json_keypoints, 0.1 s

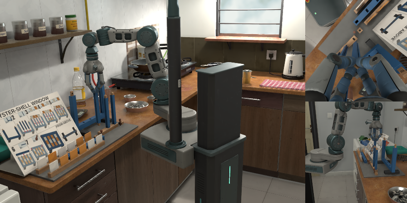R 493 201 1083, 0 0 -100, 94 33 0, 6, tips 0 -12 157, 10 0 157, 0 13 157, -10 0 157. Base. Camera -1015 1099 1548, 73 -62 -30, -66 -75 -4
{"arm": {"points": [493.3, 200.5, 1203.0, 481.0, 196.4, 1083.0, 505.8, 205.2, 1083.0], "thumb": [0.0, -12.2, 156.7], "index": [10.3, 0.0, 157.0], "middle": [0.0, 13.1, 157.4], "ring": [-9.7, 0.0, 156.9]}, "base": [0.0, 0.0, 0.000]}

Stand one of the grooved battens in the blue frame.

{"arm": {"points": [537.9, 215.6, 1214.0, 528.5, 212.4, 1094.0, 547.3, 219.0, 1094.0], "thumb": [0.0, 9.6, 143.2], "index": [-21.2, 0.0, 133.2], "middle": [0.0, -20.3, 134.5], "ring": [20.8, 0.0, 133.3]}}
